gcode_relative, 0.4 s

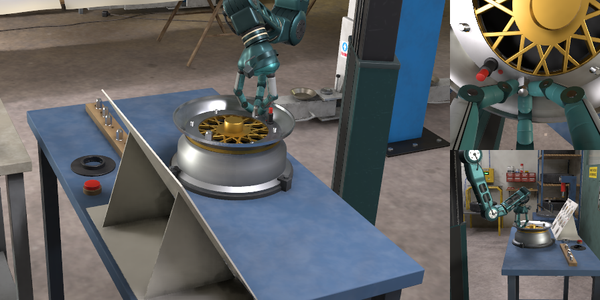R 206 347 127, -1 -1 -100, 70 -71 0, 8, tips 0 -17 152, 11 6 151, -6 4 150. Base. Camera 265 2001 813, 1 -90 -44, -100 -3 4

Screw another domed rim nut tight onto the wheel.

G91 G1 X0.0 Y1.6 Z0.2 A0.0 B0.0 C0.0 S13.4
M100 (thumb) 0.0 -10.9 3.1
M100 (index) 11.3 7.0 4.9
M100 (middle) -9.7 6.1 3.2
